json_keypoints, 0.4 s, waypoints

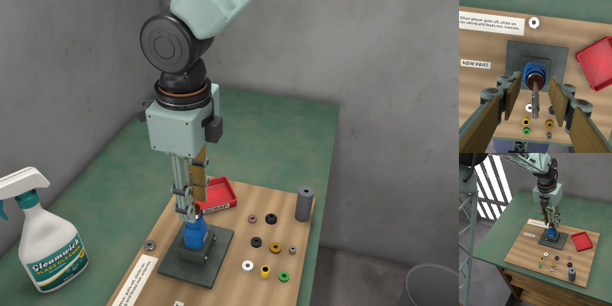R 795 -18 190, 1 0 -100, 0 -100 0, 48. Camera 555 454 727, 25 -74 -62, -95 -32 0
{"arm": {"points": [794.4, -18.2, 310.4, 795.2, 15.5, 190.3, 795.0, -52.4, 190.4]}}

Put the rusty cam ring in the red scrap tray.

{"arm": {"points": [794.4, -18.2, 310.3, 795.0, -0.4, 190.3, 794.9, -36.5, 190.4]}}
